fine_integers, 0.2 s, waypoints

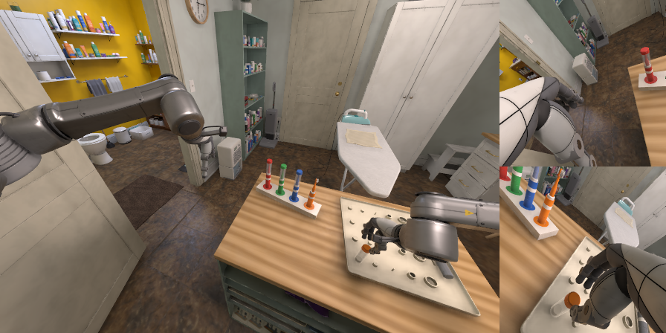R 428 -448 117, 2 -1 -100, 93 -37 2, 36, tips 14 25 134, 26 77 135, 7 77 136, -11 43 71. L 638 92 338, 0 0 -100, -100 0 0, 104, tips 9 10 133, 25 -112 135, 6 -113 135, -11 -113 131. Base. Camera 143 -9 662, 82 -7 -57, -8 -100 0
42759,-44807,11735,25878,17512,155,3590,1436,2477,13374,2600,7658,13527,711,7716,13551,-1086,4333,7095,63830,9239,33758,22214,-22214,-39,10370,877,991,13309,2490,-11246,13485,647,-11257,13531,-1137,-11319,13131,0,0,0

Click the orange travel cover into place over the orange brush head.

42733,-44755,8626,25890,17514,140,3582,1447,2448,13377,2614,7698,13538,710,7712,13554,-1087,4316,7098,63823,9249,33754,22212,-22209,-19,10370,877,991,13309,2492,-11246,13485,647,-11257,13531,-1140,-11319,13131,10,-12,4
